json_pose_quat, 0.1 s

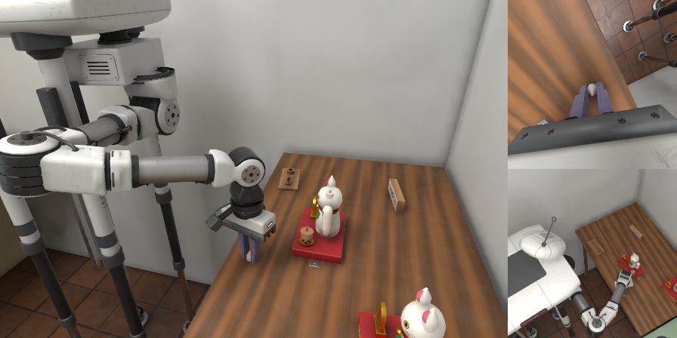R 527 -200 14, 0 -1 -100, -92 40 0, 16. Base. Camera 677 -744 531, -21 86 -47, 98 21 -4
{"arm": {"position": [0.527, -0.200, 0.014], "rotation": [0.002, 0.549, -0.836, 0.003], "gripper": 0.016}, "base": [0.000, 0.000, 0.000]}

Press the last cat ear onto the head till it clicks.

{"arm": {"position": [0.528, -0.200, 0.017], "gripper": 0.000}}
